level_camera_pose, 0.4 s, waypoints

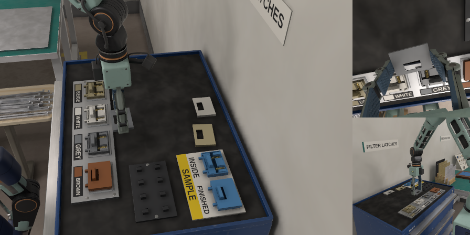R -127 658 733, 1 100 1, 24 0 -97, 77. Camera 716, 2 67 74, 100 -2 0
R468665433501600501524500403077

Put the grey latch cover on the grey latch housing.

R456665420500600500519500402074
